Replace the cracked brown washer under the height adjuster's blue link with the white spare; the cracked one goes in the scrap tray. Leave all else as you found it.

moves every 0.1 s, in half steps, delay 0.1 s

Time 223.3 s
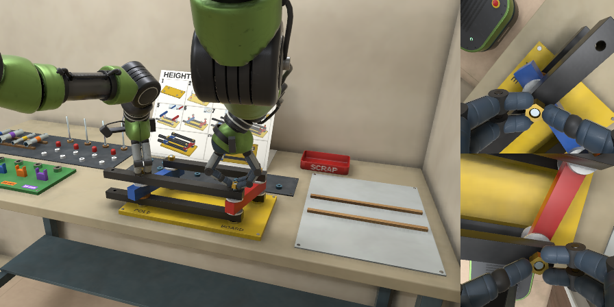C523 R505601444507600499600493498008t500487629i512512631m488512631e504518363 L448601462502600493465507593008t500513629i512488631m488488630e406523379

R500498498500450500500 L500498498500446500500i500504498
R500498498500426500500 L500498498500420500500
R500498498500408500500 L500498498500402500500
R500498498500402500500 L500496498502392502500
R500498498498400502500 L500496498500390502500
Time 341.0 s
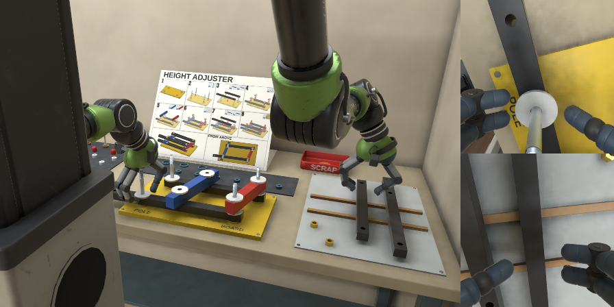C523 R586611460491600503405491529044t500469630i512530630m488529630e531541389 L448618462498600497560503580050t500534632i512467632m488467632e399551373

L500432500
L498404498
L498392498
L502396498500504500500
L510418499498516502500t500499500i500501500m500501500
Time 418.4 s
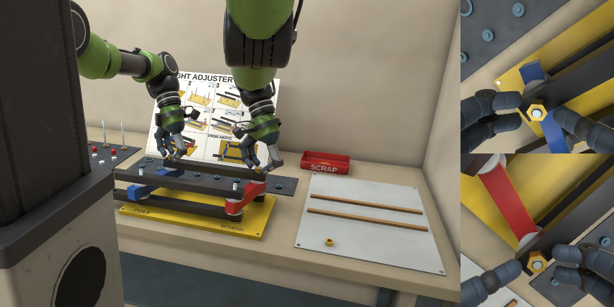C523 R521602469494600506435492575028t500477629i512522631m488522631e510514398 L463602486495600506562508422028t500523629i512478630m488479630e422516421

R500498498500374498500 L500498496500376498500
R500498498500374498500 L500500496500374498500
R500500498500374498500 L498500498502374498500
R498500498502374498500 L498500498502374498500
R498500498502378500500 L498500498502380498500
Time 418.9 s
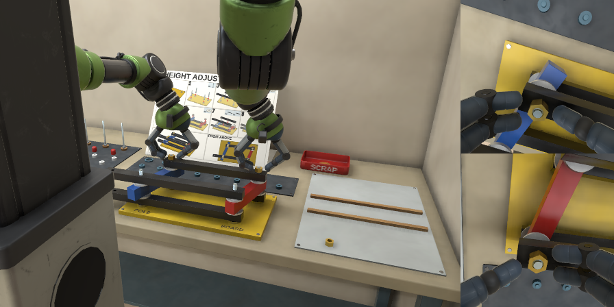C523 R520602469492600499400492496028t500477629i512522631m488522631e509520385 L463602486492600499600508499028t500523629i512478630m488479630e416521410

R500500498502400500500 L500500498502402498500
R500500498502428498500t500504501i500496500m500496500 L502500498502430498500t500496500i500504500m500504500
R500500498502460498500i500495500m500495500 L502500498502460500500i500505500m500505500
Rt500505500i500495500m500495500 Lt500496500
Rt500505500i500495500m500495500 Lt500496500i500505500m500505500
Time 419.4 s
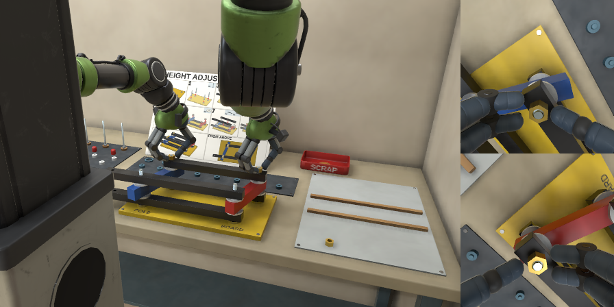C523 R520602469495600495422493438025t500479629i512520631m488520631e509523376 L463602486494600496581507558024t500521629i512480630m488480630e414524403

Rt500505500i500495500m500495500 Lt500496500i500505500m500505500
Rt500505500i500495500m500495500 Lt500496500i500505500m500505500
Rt500503500i500495500m500495500 Lt500501500i500505500m500505500
R500498498t500499500i500499500m500495500 Li500505500m500505500
Rt500501500m500499500 Li500505500m500499500
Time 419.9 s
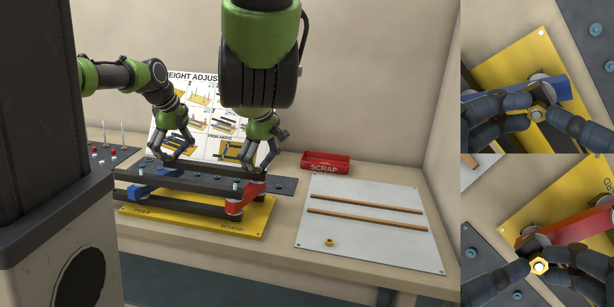C523 R520602469495600495425493434011t500485630i512513631m488512631e509523376 L463602486494600496578507562011t500516629i512487630m488488631e414524402

Rt500506497i500497498m500498498 Li500505500m500498500
Rt500510494i500494497m500496497 Lt500499499i500501499m500502499
Lt500495498i500502498m500506498
Rm500495497 Lt500494498i500502498
R498498498500510500500t500507496 L500498498500512500500t500495498
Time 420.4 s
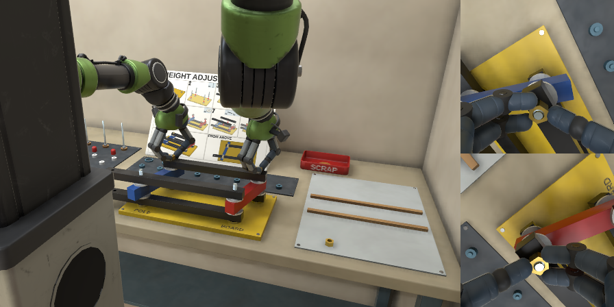C523 R520602469495600495425493434008t500487629i512512631m488511630e509523376 L463602486494600496578507562009t500517628i512491630m488490630e414524402

R500498498500526500500 L500498498500526500500i500503498
R500498498500556500500 L500498498500556500500t500495497i500504497m500505497
R500498498500582500500 L500498498500582500500t500494497
R500498498500600500500 L500498500500600498500i500505498
R500498498500608498500t500508495i500494497m500494497 L500498500500608498500t500494497m500506497
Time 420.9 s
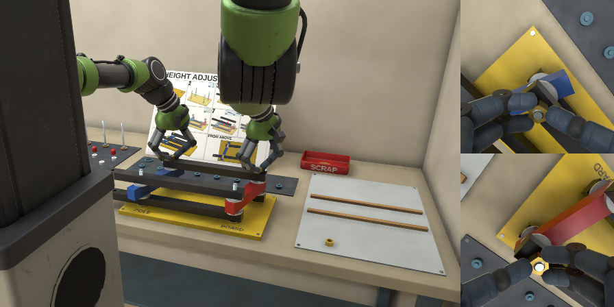C523 R520602468493600496411492455008t500487629i512512630m488511630e509522379 L463602485492600497592508540008t500516628i512491630m488490630e415523404

R500498498500612498500t500509495i500493497 L500498498500612498500t500493497i500506497
R500498498500612498500t500510494i500492496m500493496 L500498498498612498500t500492496m500507497
R500498498500612498500 L500498498498612500500t500491495i500507496
R500496498498612500500 L502498498498612500500m500508496
R500496498498612500500 L502498498498612500500
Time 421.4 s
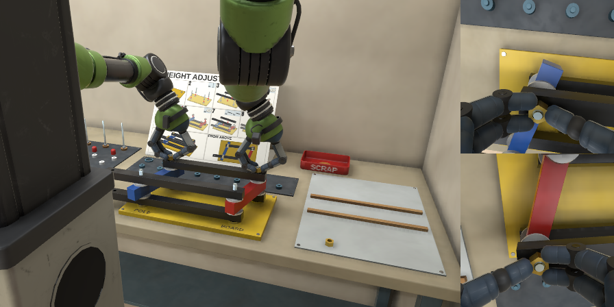C523 R520602469493600503405492531008t500487629i512512630m488511630e509518390 L462602486493600503593508464007t500516628i512491630m488490630e418519414

R500496498498612500500 L500498496498612500500t500492496
R500496498498612500500 L500498496498612500500
R500496496498612500500 L500496496498612500500
R500496496498612500500 L500496496498610500500
R500496496498612502500 L500496496498610500500
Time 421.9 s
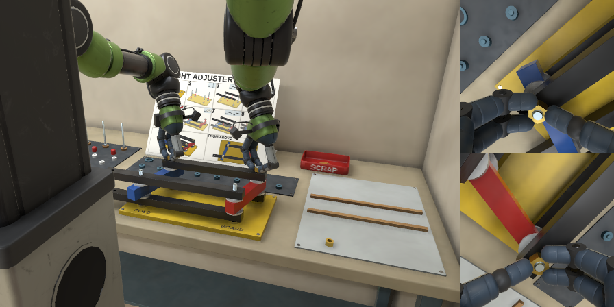C523 R520602469497600507456492590008t500487629i512512630m488511630e511512400 L463602486497600507539508408007t500515628i512491630m488490630e424514425

R500496496498612502500 L498496496498612500500
R500496496500612502500 L498496496498612500500
R500496496500612500500 L498496496498612502500
R500496498500612500500 L498498496498612502500
R500496498500612500500 L498498496500612502500
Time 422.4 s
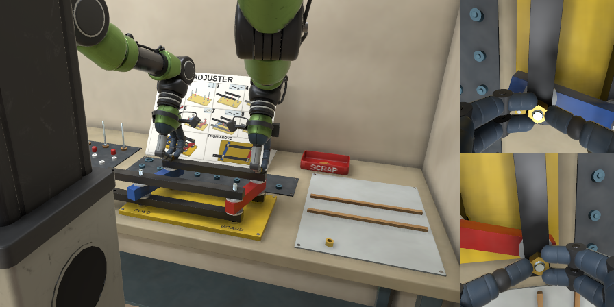C523 R520602469503600507533493594008t500487629i512512631m488511630e515511402 L463602486503600507462508408007t500515628i512491630m488490631e430509429

R500496498500612502500 L498498496500612502500
R498496498500612502500 L498498496500612502500
R498496498500612502500 L498496496500612502500
R498496498500612502500 L498496498500612502500
R500496498502612500500 L496498498500612502500
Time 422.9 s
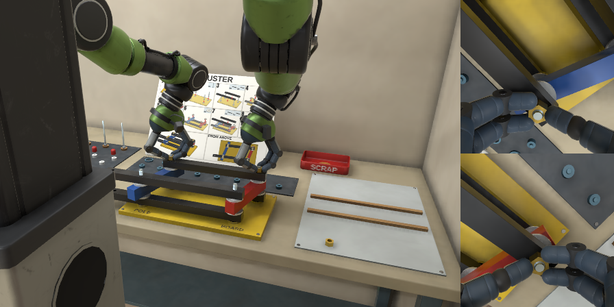C523 R521602469507600503587493549008t500487629i512512631m488511630e518515394 L463602486506600503411507456007t500515628i512491630m488490631e432512424

R500496498502612500500 L496498498500612502500
R500496498502612500500 L496498498500610500500
R500496498502612500500 L496498498500610500500
R500496498502612500500 L496498498502612500500
R500496500502612500500 L496498498502612500500
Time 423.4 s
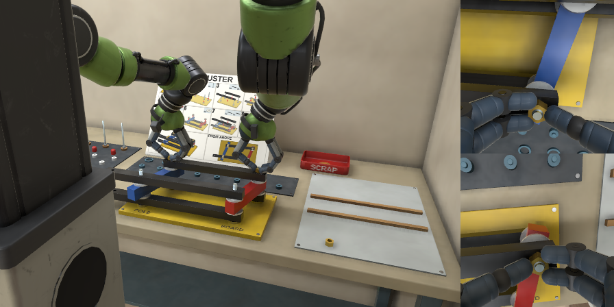C523 R521602468507600497596493473007t500487629i512512631m488511630e516521383 L463602486507600497406507533007t500515628i512491630m488490631e427518414

R500496500502614498500 L498498498502612500500
R500496500504612498500 L498498498502612500500i500508495m500509494
R500496500504608498500 L498496500502608500500
R500496500504588498500 L498496500502588500500
R500496500504564498500t500507496i500494497m500494497 L498496500502562498500t500494497i500506496m500507496
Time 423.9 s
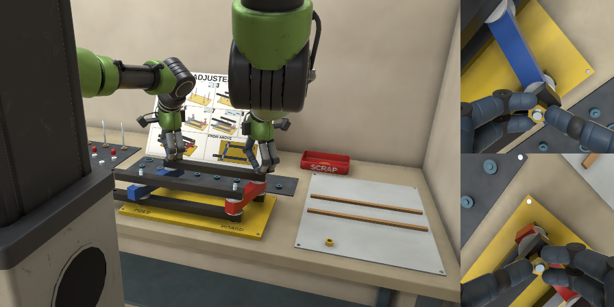C523 R520602468502600492541492409007t500487629i512512631m488511630e513524374 L463603485502600493465507593007t500515628i512491631m488490631e420522405

Rt500502499i500498499m500498499 Lt500498499i500502499m500503499
R500494498502510498500t500499500i500501500m500501500 L498494498500510498500t500501500i500499500m500499500
R500494498t500498500i500502500m500502500 L500494498t500502500i500498500m500498500
Rt500497500i500504500m500504500 Lt500503500i500496500m500497500
Rt500496500i500505500m500504500 Lt500504500i500495500m500496500
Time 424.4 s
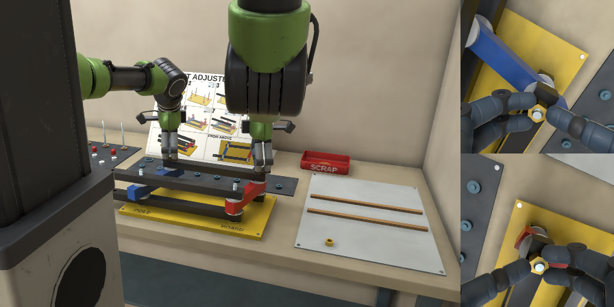C523 R521602468501600493516493401011t500485629i512513631m488512631e512524371 L463602486500600493490507599010t500517629i512490631m488489631e418523402

Rt500491500i500508500m500510500 L500498498t500508500i500488499m500488499
Rt500493500m500507500 Lt500505501i500490500
Rt500496500 Lt500502501i500493500m500493500
Li500498500m500498500
hold
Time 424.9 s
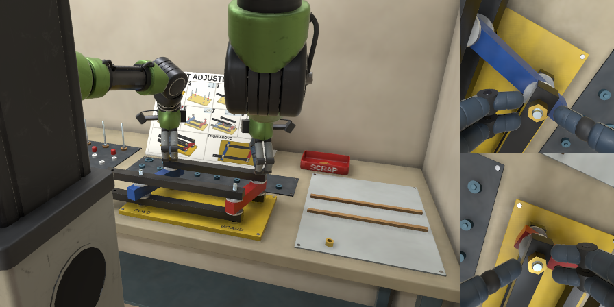C523 R521602468501600493516493402028t500477629i512522631m488521631e512524371 L463602486500600493489507599028t500523629i512478631m488477631e418523402

L502498498m500501500
R498498498
hold
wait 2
R500498500500486500500 L498496500502486500500
R500498500500468500500 L498496500500468500500
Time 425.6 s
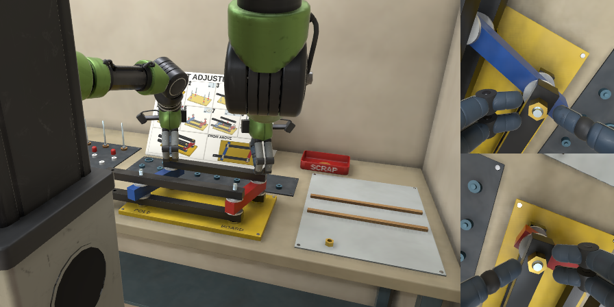C523 R520602468501600493516493402028t500477629i512522631m488521631e512524371 L463602486500600493489507599028t500523629i512478631m488478631e418523402

R500496500500436500500 L498496500500436500500
R498498498500408500500 L498498500500408500500
R498496500500388502500 L498498500500388500500
R498496500502378502500 L498498500502380500500
R498498502502374502500 L498498500502376502500
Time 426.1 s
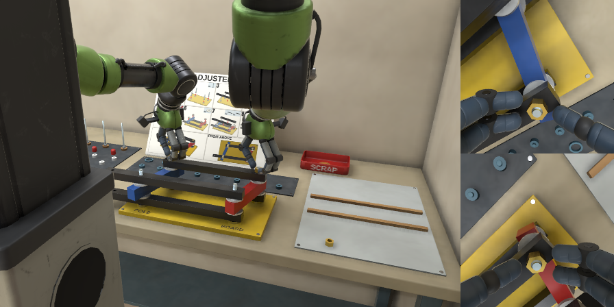C523 R520602468505600494565492424028t500477629i512522631m488521631e514523375 L463602486505600494439508579028t500523629i512478631m488478631e422521407

R498498500502374502500 L498498498500374502500
R496498500500374502500 L498496498500374502500
R496496498500374502500 L498496498500374502500
R498496498500374502500 L498498498500376502500
R498498498500374502500 L498498498500376502500
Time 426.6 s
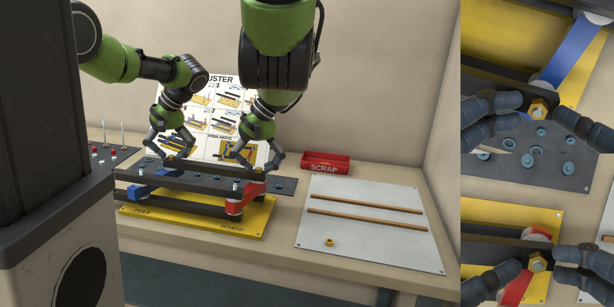C523 R520602468508600501600492503028t500477629i512522631m488521631e517519386 L463602486507600500400507502028t500523629i512478631m488478631e429516417

R498498498498376502500 L496498496498376500500
R498498496498376500500 L496496496498374500500
R498496496498376500500 L496496496498374500500
R498496496498374500500 L498496498500374500500
R498496496498374500500 L498498496500376500500
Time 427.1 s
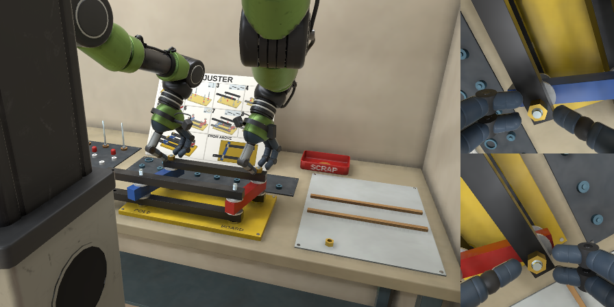C523 R521602469504600506560492580028t500477629i512522631m488522631e517513398 L463602486504600506435507424028t500523629i512478631m488478631e431510427

R498498498500374500500 L498498496500376500500
R498498496500374500500 L498498496498374500500
R500498496500374500500 L498498498498374498500
R500498496498374498500 L500498498500374498500
R500498498498374498500 L500498498500376498500
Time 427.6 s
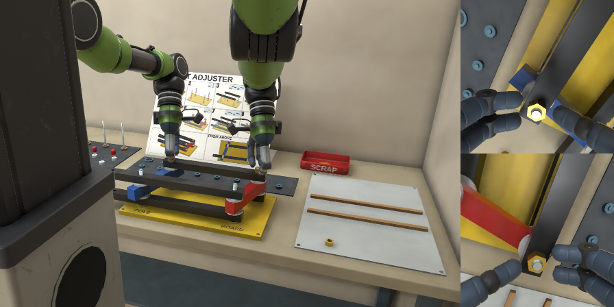C523 R521602469498600508484492598028t500477629i512522631m488522631e513511401 L463602486499600507510508401028t500523629i512478631m488478631e426511427

R500498498500376498500 L500498496500376498500
R500498498500376498500 L500498496500374498500
R500498496500374498500 L500498496500374498500
R500498496500374498500 L500498498500374498500
R500498496500374498500 L498500498500374498500
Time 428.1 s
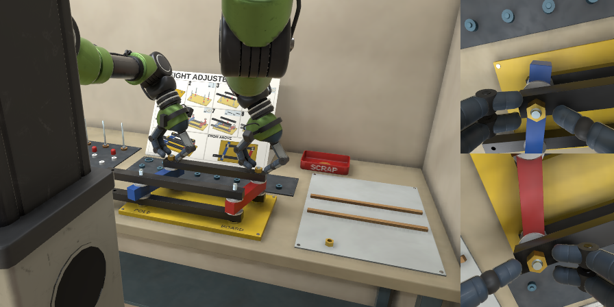C523 R520602469493600503409492541028t500477629i512522631m488522631e509516393 L463602486493600503588508453028t500523629i512478631m488478631e419518417

R500500498500374498500 L498500498500376498500
R498500498502374500500 L498500496502376498500
R498500498502378500500 L498500496502380500500
R500500498502402500500 L500500496502402498500
R500500498502430498500t500504501i500495500m500495500 L502500498502428498500t500496500i500504500m500504500
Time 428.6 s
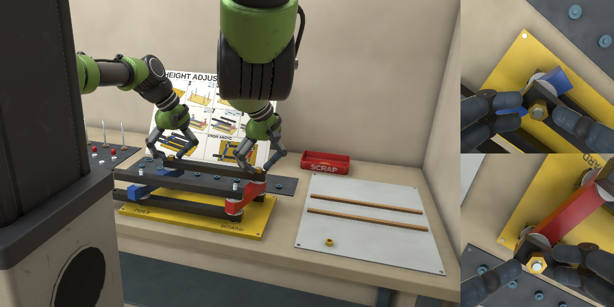C523 R520602468493600496411492456028t500477629i512522631m488522631e509522380 L462602486493600497592508537027t500523629i512478631m488478631e415523406

R500500498502460498500t500505501 L502500500502460498500t500495500i500505500m500505500
R500498498t500505500i500495500m500495500 L500500500502480500500t500495500i500505500m500505500
Rt500506500i500495500m500495500 Lt500495500i500505500m500505500
Rt500500499i500495500m500495500 Lt500495500i500505500m500505500
Ri500495500m500495500 Lt500495500i500505500m500505500
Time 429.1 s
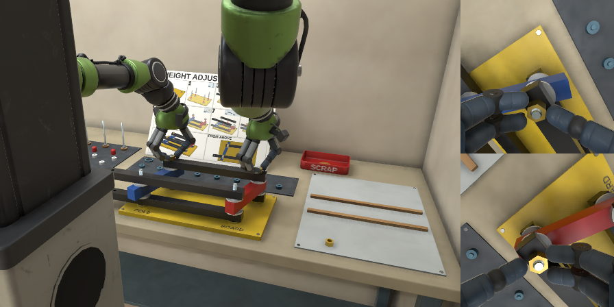C523 R520602469495600495424493436016t500483630i512516631m488515631e509523376 L463602486494600496580507559015t500516629i512484631m488484631e414524403

Ri500494499m500495499 Lt500501500i500505500m500505500
Rt500499500i500494500m500495500 Li500505500m500501500
Ri500495500m500499500 Lt500499499i500500499m500501499
Rt500501499i500500499m500499499 Lt500493497i500501498m500502498
Rt500505498i500498498m500498498 Lt500489495i500503497m500505497
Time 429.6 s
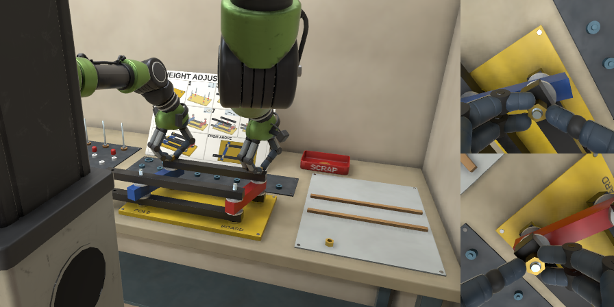C523 R520602468495600495423493436012t500481629i512509631m488510631e509523376 L463602486494600496580507559010t500516629i512489630m488488631e414524402

Rt500508496i500496497m500495497 Lt500491496i500504498
Rt500505498i500497498m500496498 L500498498500502500500t500493496
R500498498500510500500t500505497i500496497 L500498496500512500500i500505498
R500498498500526500500m500495497 L500498498500528500500m500506497
R500498498500554500500t500506497i500494497m500494497 L498498498500556500500
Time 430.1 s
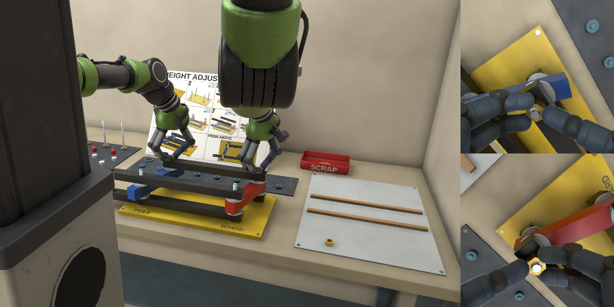C523 R520602468495600495423493437009t500484628i512509630m488510630e509523376 L463602486494600496581507558008t500513629i512489630m488488630e414524403

R500498498500580500500 L498498498500582500500
R500498498500600500500 L500498498500600500500
R500498500500608500500 L500498498500608498500t500493496
R500498500500610498500t500507497i500494497m500493497 L500498498498610498500t500492495i500506497m500507496
R500498498498610498500t500508496i500493496m500492496 L500498498498612498500t500491495
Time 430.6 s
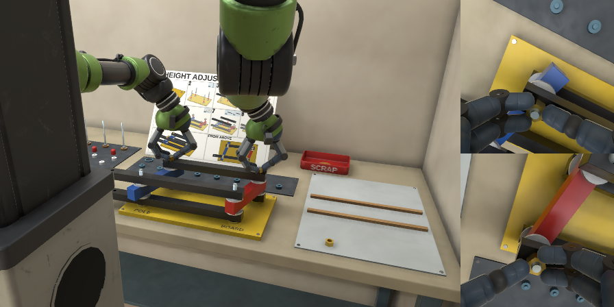C523 R520602468492600500401492493008t500484628i512509630m488510630e509521383 L463602486492600501600508499007t500513629i512489630m488488630e416522408

R500498498498610500500 L500498500498612500500
R502498498498610500500i500492496 L500498498498612500500
R502498496498610500500 L500498498498610500500
R502498496498610500500 L500496498498610500500
R500498496498610500500 L500496498498612500500
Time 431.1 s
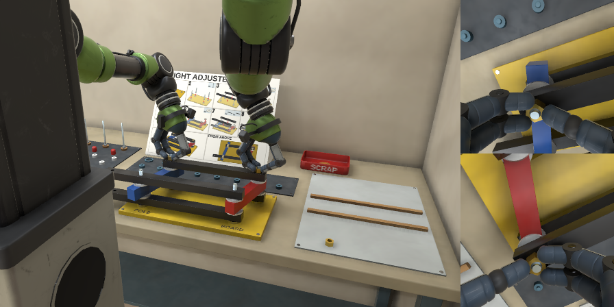C523 R520602469494600505425492565008t500485628i512509630m488509630e509515395 L463602486494600506569508428007t500513628i512489630m488488630e420517419

R500498496498610500500 L500496498498612500500
R500498496498610500500 L500496498498612500500
R500498496498610502500 L500496498498610500500
R500498496500610502500 L500496496498610500500
R500498496500610502500 L500496496498610502500
